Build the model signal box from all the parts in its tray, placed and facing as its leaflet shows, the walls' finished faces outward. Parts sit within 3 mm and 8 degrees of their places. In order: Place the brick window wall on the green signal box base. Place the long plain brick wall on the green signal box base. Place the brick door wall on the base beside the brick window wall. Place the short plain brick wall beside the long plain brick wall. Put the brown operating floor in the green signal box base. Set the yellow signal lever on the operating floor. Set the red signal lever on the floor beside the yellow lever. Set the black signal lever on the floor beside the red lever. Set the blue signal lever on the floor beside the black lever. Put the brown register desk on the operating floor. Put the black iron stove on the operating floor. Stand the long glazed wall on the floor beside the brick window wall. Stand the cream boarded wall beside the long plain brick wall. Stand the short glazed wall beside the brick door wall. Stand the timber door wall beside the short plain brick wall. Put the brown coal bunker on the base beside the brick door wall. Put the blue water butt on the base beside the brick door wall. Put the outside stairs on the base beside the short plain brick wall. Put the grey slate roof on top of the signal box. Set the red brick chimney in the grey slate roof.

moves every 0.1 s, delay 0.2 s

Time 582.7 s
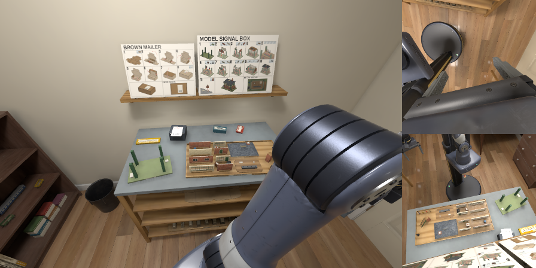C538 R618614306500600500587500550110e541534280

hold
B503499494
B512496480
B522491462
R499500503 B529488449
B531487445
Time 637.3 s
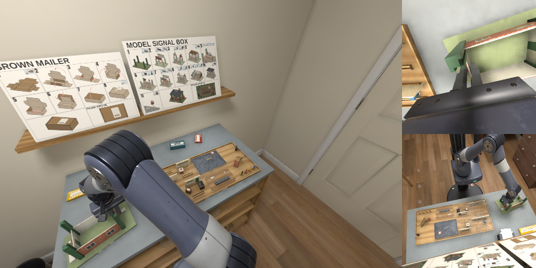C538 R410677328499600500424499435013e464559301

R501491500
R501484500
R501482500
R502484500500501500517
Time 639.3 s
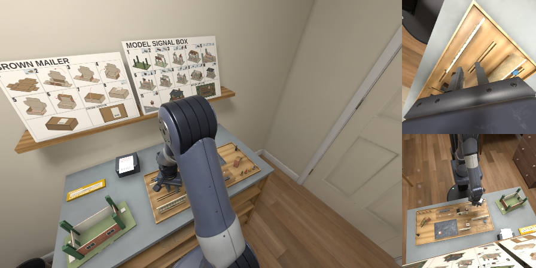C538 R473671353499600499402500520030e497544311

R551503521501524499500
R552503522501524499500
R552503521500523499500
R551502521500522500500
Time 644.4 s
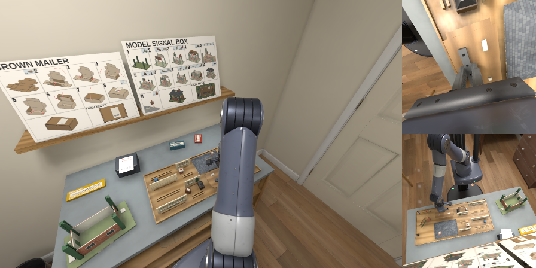C538 R535679378500600500454500589016e528551329

R458483478500498502500
R453488476499498502500
R451491475499498502500
R450491474499498503500
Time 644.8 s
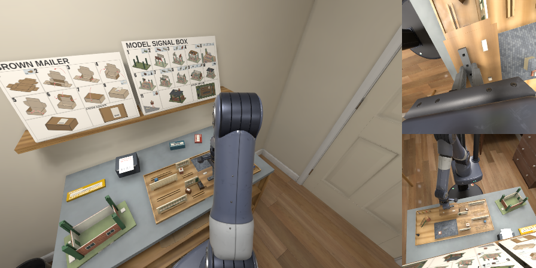C538 R522669371499600500452499588016e522544319

R450490474499498503500
R451490474499498503500
R450491474499497503500
R451491475499497503500
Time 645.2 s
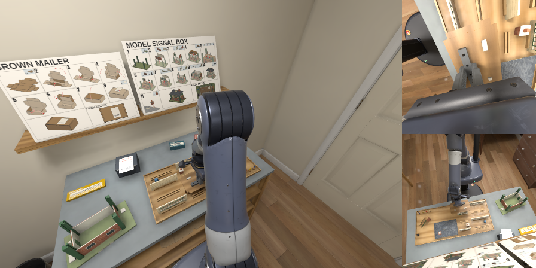C538 R500665361496600499450499586016e514540310

R450490475499497504500
R450490475499498504500
R451491475498498503500
R450490475498497503500
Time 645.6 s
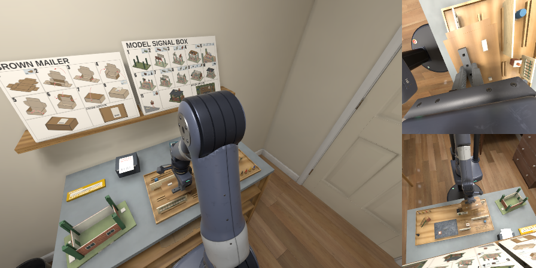C538 R479661350492600497446498584016e507538302

R449490475499497504500
R449490475499497504500
R450490475499498503500
R450490476499498503500
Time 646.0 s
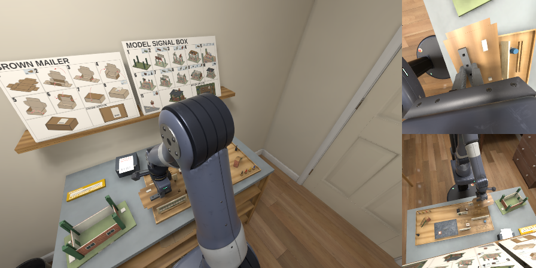C538 R457657339489599495443497582016e501538297

R449491475499497504500
R450491476499497504500
R450490475499498503500
R450490475499498503500
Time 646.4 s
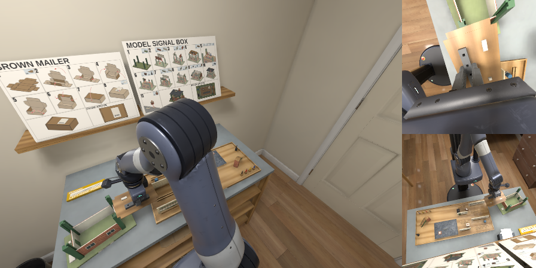C538 R435653328485599494440496580016e494539294

R450490476500498503500
R451491477500498503500
R459493480
R469496484499499502500
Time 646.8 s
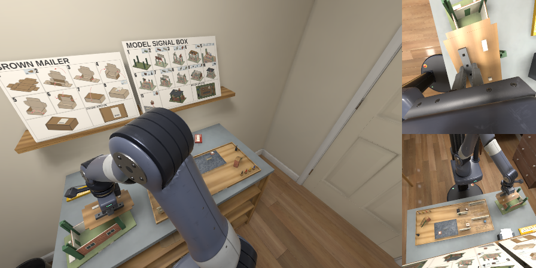C538 R413649318482598493438494578016e485542291

R482502491
R493508496
R498506499
R500503500
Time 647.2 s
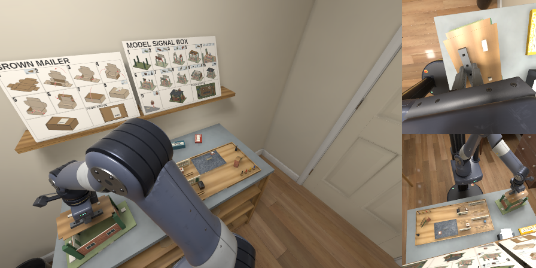C538 R400648311480598492436494577016e478545290

hold
hold
hold
hold
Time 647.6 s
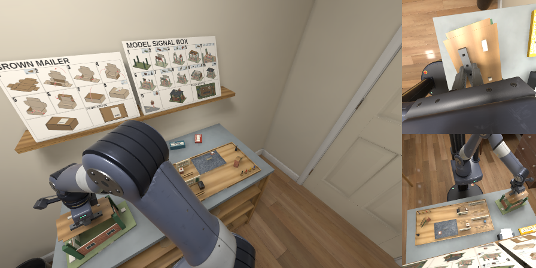C538 R399650311480598491436494577016e477546290

hold
R502499500
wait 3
R499499502
R497499503
R497501503
R498503501
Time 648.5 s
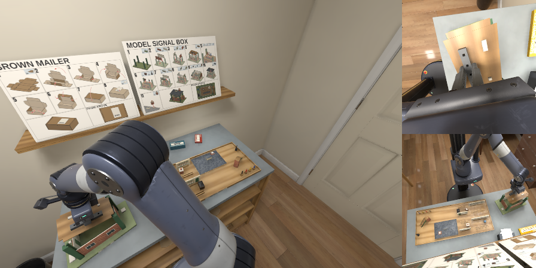C538 R399650311480598491436493577016e476546290

R500504501
R501504500
R502502499
R503501498
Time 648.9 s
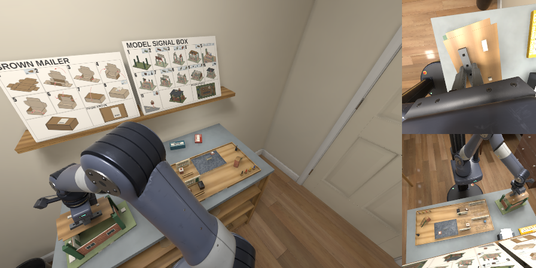C538 R397652312480598491436493577016e475547291

R502502499
R501505500500501500500
R500512500
R501517501
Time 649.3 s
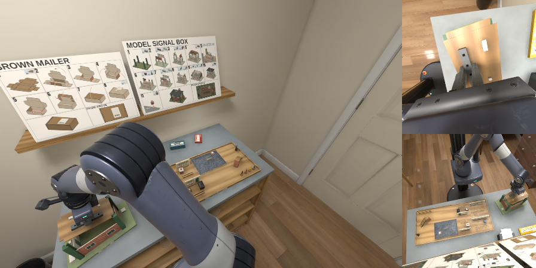C538 R398653311480598492436493577016e474548291

R501513501
R501506500
R502502499500499501500
R502501499500498501500
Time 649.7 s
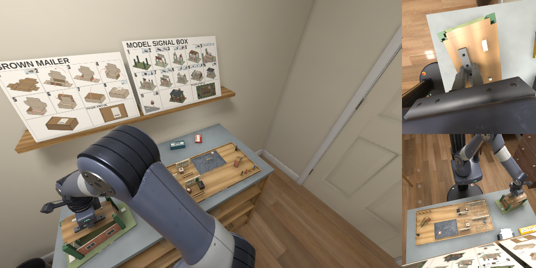C538 R397659312480598491437494578016e472550292

R502502500
R502504500500499499500
R501506500502500494500
R500507500505500489500
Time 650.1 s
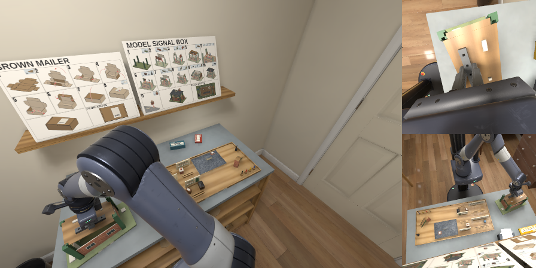C538 R397660311479597491436493577016e471550292

R500512500506500487500
R501515500506500488500
R501514500504500493500
R501510500
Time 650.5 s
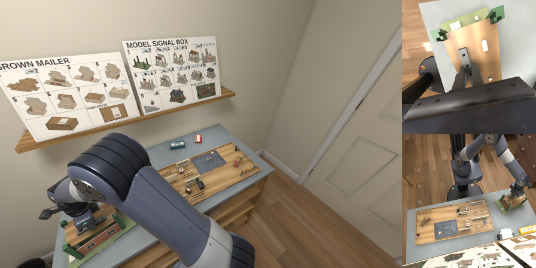C538 R397664312493600496435498576016e465555292

R501507500
R501506500500500500500
R501504500
hold
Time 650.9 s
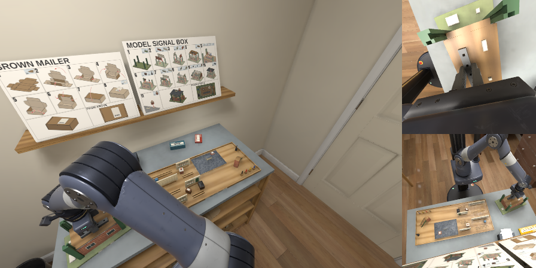C538 R397670312499600500435500576016e461558292

hold
R501499500500500500510
R501499500500500500509
hold
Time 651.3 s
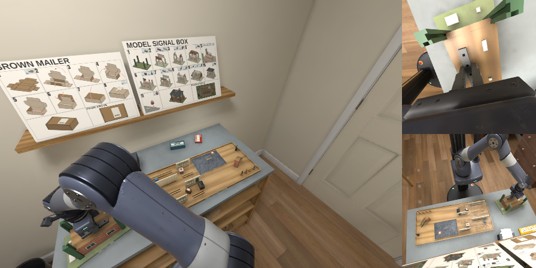C538 R397671312500600500435500576016e460559292

hold
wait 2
R501492499
R501485500
R501483500
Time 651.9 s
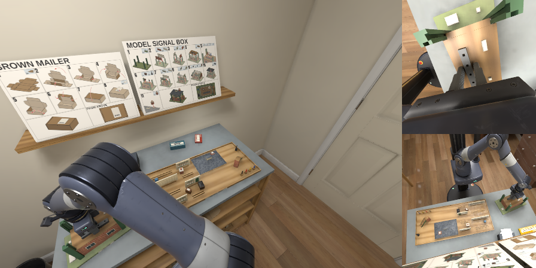C538 R397671312500600500435500576025e460559292

R502484501
R506477502
R511470505500500500491
R523472510500503500500
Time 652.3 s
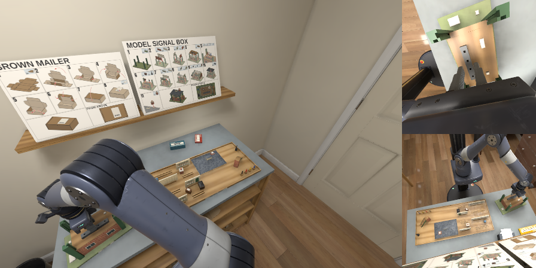C538 R398664312500600500435500576025e463556291

R534481516500507500500
R543492520500510500500
R549500523500512500500
R551504524500512500500
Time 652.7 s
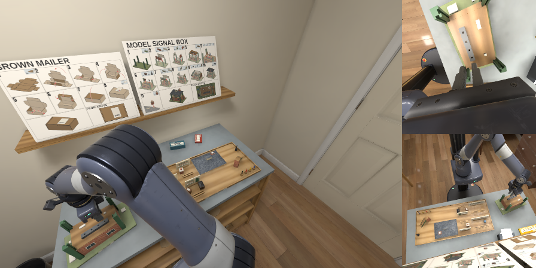C538 R409654317499600500441500581016e473549291

R551505524500513500500
R552505524500514499500
R551504524500514499500
R551504524500514499500
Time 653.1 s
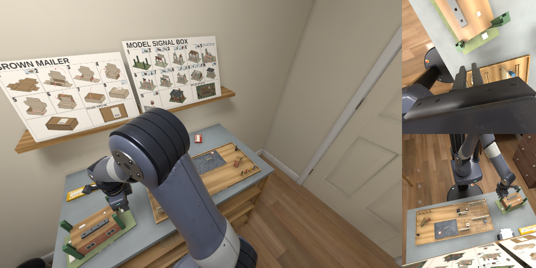C538 R430656327499600500457500590016e485543294

R552505524500515500500
R551505524501515500500
R551505524501516499500
R551505524500516499500
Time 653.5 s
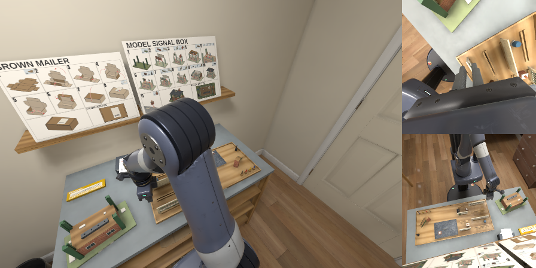C538 R452658337499600499478500598016e495539297

R551505524500517499500
R551505525500517499500
R550504525500517499500
R551505525501517499500
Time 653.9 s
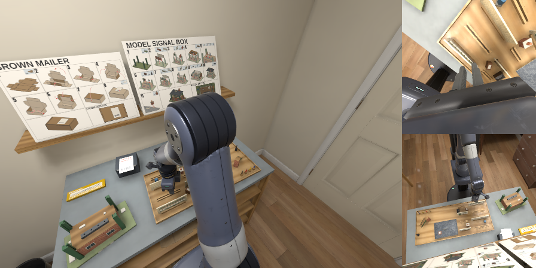C538 R474660347499600499503501600016e503538300

R550505524501517499500
R550505524500517499500
R550505525500517500500
R550505525501517500500
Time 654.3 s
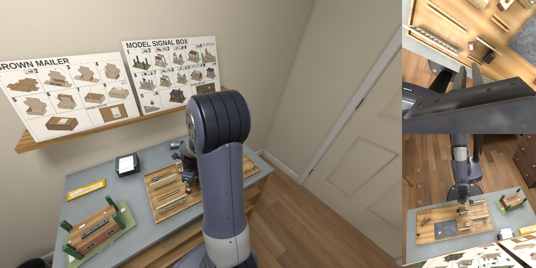C538 R496662358500600500528500596016e511539305

R550505525501516499500
R550505525500516499500
R549505525500516499500
R550506525500515499500
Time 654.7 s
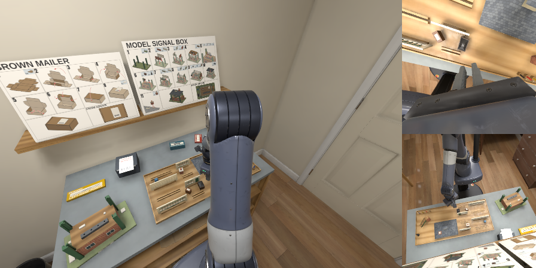C538 R518665368499600500551500586016e519541312

R550506525500515499500
R551505525500515499500
R550505525501514499500
R550505525501513499500
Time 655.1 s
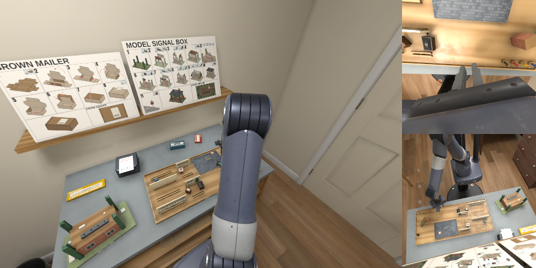C538 R539667378499600499569501572016e528546321

R549505525500512499500
R549505524500512499500
R549505524500511500500
R542505520501509500500
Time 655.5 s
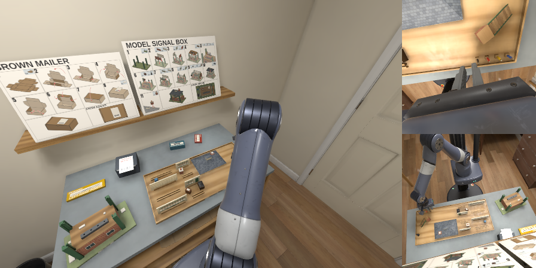C538 R561670389500600499582500557016e539553329

R533506516501507499500
R519508509
R509511504
R502508501500500500500
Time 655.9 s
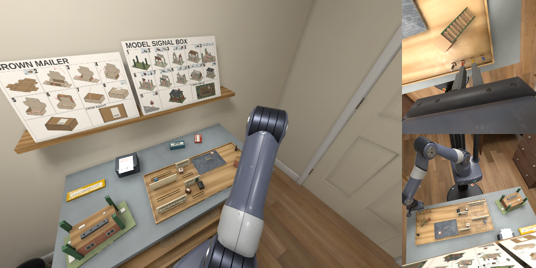C538 R578672397500600500588500547016e549562335

R500503500
hold
hold
hold
hold
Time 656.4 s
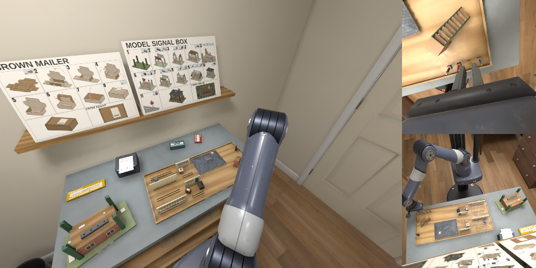C538 R579675397500600500589500546016e551565337

hold
R498500499
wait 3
R500503498
R501509497
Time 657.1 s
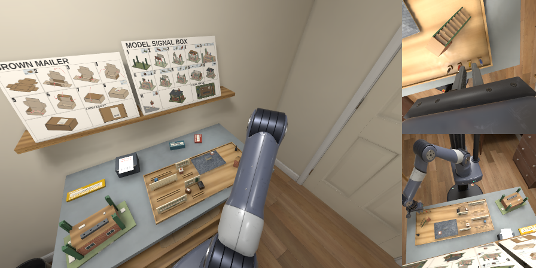C538 R579675397500600500589500546016e550565337

R501515497
R500518499
R499516499
R499511500
